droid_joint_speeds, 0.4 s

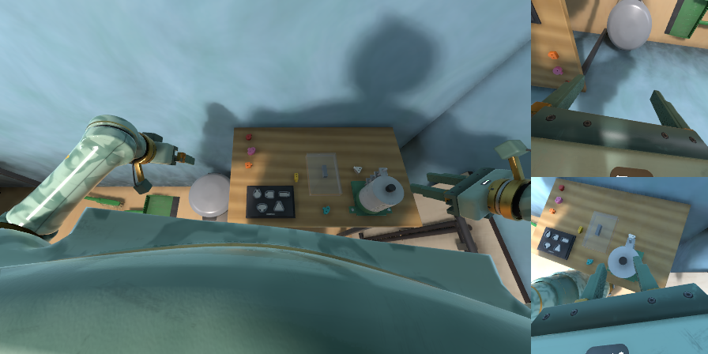R joints 66 103 -97 137 70 -29 -167, 323 -342 239, 48 36 -80, 60 -80 0, 45. L joints -6 46 -10 132 65 -105 68, 352 308 163, 33 -1 -94, 0 100 -1, 110. Torso joints 368. Base. Camera 113 7 670, 39 5 -92, 12 -99 0

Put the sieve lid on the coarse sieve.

done
